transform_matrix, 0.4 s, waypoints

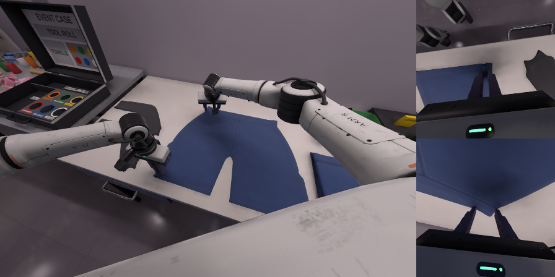R 729 -199 850, 49 -14 -86, 29 96 1, 55. L 429 103 834, 0 0 -100, 52 85 0, 14. Base. Head -15 52. Camera 142 -20 1360, 60 -16 -79, -26 -97 0
right matrix: -0.826 0.288 0.485 0.729 0.252 0.958 -0.140 -0.199 -0.505 0.007 -0.863 0.850; gripper: 0.055
left matrix: -0.854 0.520 0.004 0.429 0.520 0.854 0.003 0.103 -0.002 0.005 -1.000 0.834; gripper: 0.014
base: 0.000 0.000 0.000
head: -0.263 0.907

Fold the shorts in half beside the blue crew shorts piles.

right matrix: -0.826 0.288 0.485 0.729 0.252 0.958 -0.140 -0.199 -0.505 0.006 -0.863 0.850
left matrix: -0.852 0.524 -0.002 0.426 0.524 0.852 0.005 0.100 0.004 0.004 -1.000 0.830; gripper: 0.007
